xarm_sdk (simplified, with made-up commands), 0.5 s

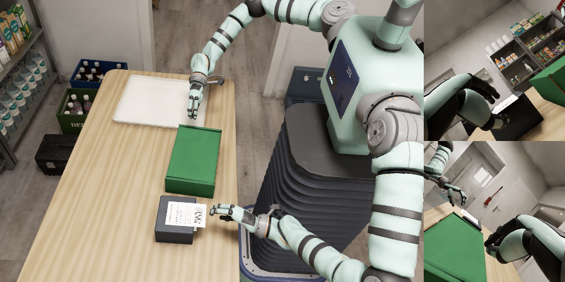R 469 -104 149, 4 56 -83, 23 80 55, 0, tips 12 38 102, 19 43 105, 3 41 105. L 373 241 90, 73 -27 -63, -65 1 -76, 32, tips 13 -17 105, 18 -62 106, 3 -61 105. Base. Camera 444 709 919, -4 -67 -74, -100 -3 8
right.set_servo_cartesian([469.1, -103.7, 148.9, 146.5, -5.5, 167.4])
right.set_gripper_position(0)
right.move_thumb(11.7, 37.8, 101.7)
right.move_index(18.9, 43.1, 105.2)
right.move_middle(3.4, 40.9, 105.3)
left.set_servo_cartesian([372.8, 241.0, 90.0, -129.8, -9.8, -102.4])
left.set_gripper_position(335)
left.move_thumb(12.7, -17.2, 104.6)
left.move_index(17.7, -61.7, 105.7)
left.move_middle(3.3, -61.3, 105.2)
base.move(0.0, 0.0, 0.0)

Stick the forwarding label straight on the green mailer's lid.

right.set_servo_cartesian([469.2, -103.6, 148.8, 146.5, -5.5, 167.4])
right.move_thumb(11.6, 36.8, 102.1)
right.move_index(18.2, 40.8, 104.7)
right.move_middle(3.5, 40.3, 105.0)
left.set_servo_cartesian([411.8, 240.1, 77.2, -119.4, -7.3, -103.9])
left.set_gripper_position(340)
left.move_thumb(13.0, -17.4, 104.4)
left.move_index(17.7, -61.9, 105.7)
left.move_middle(3.4, -61.5, 105.2)
base.move(-0.1, -0.1, 0.0)
